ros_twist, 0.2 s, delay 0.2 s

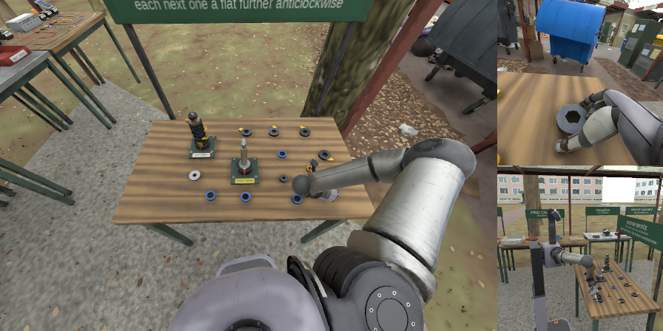R 345 -382 11, 45 -40 -80, -67 -74 0, 49, tips 13 -3 105, 13 82 105, 5 37 62, -9 34 56. Base. Head -11 57. Camera 119 -16 627, 54 -10 -83, -19 -98 0

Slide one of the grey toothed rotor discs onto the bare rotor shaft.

twist: {linear: {x: 0.000, y: -0.005, z: 0.005}, angular: {x: 0.00, y: 0.00, z: 0.00}}
gripper: {position: 0.043}
thumb: {thumb_x: 0.008, thumb_y: 0.024, thumb_z: 0.004}
index: {index_x: -0.003, index_y: -0.023, index_z: 0.002}
middle: {middle_x: 0.000, middle_y: 0.000, middle_z: 0.000}
ring: {ring_x: 0.000, ring_y: 0.000, ring_z: 0.000}
cmd_vel: {linear: {x: 0.000, y: 0.000}, angular: {z: 0.00}}
head: {pan: 0.00, tilt: 0.00}
